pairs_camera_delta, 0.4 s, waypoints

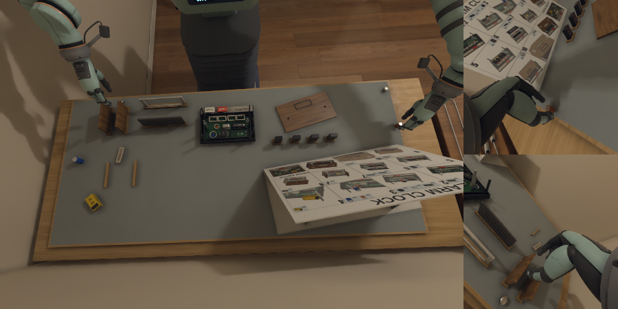R -354 -168 629, 4 26 96, 14 95 -27, 18, tips 13 18 104, 13 61 105, 5 36 62. L 522 -99 665, 4 26 96, 46 -86 21, 13, tips 12 -21 105, 13 -57 105, 5 -37 62. Base. Camera 682, -5 -26 -96

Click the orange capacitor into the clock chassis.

R: position x=+0 y=+0 z=+0 grip=+1 thumb thumb_x=+0 thumb_y=+0 thumb_z=+0 index index_x=+0 index_y=+1 index_z=+0 middle middle_x=+0 middle_y=+0 middle_z=+0 | L: position x=+1 y=+4 z=+12 rotation rx=+0.0 ry=+0.1 rz=-0.1 grip=+1 thumb thumb_x=+0 thumb_y=+0 thumb_z=+0 index index_x=+0 index_y=+0 index_z=+0 middle middle_x=+0 middle_y=+0 middle_z=+0 | base forward=+0 left=+0 turn_left=+0.0
